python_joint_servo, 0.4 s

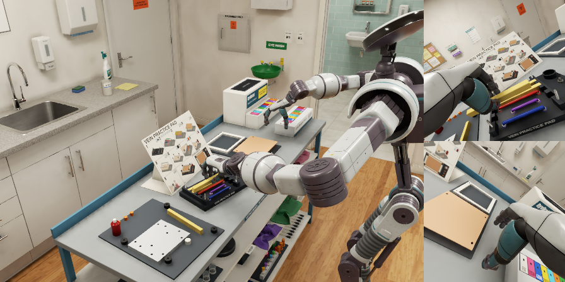R joints 68 65 -64 123 -138 71 -120, 632 -272 131, 0 0 -100, 100 -1 0, 100, tips 22 -2 153, 30 119 155, 6 119 154. L joints 57 84 -65 116 17 -20 68, 657 412 131, 40 -13 -90, -89 18 -42, 11, tips 21 -42 153, 34 -72 155, 9 -74 154. Torso joints 531. Base. Camera -117 1633 1023, 48 -76 -44, -85 -52 -3
right.servo_j([1.183, 1.126, -1.112, 2.140, -2.415, 1.241, -2.100])
right.gripper.move(0.100)
right.move_thumb(0.022, -0.002, 0.153)
right.move_index(0.030, 0.119, 0.155)
right.move_middle(0.006, 0.119, 0.154)
left.servo_j([0.991, 1.457, -1.131, 2.018, 0.302, -0.350, 1.193])
left.gripper.move(0.011)
left.move_thumb(0.021, -0.042, 0.153)
left.move_index(0.034, -0.072, 0.155)
left.move_middle(0.009, -0.074, 0.154)
torso.move(0.531)
base.move(0.000, 0.000, 0.000)

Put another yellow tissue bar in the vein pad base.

right.servo_j([1.182, 1.127, -1.111, 2.142, -2.415, 1.241, -2.099])
right.move_middle(0.006, 0.118, 0.154)
left.servo_j([0.892, 1.336, -1.066, 2.004, 0.097, -0.394, 1.311])
left.gripper.move(0.000)
left.move_thumb(0.024, -0.054, 0.150)
left.move_index(0.033, -0.066, 0.153)
left.move_middle(0.009, -0.069, 0.153)
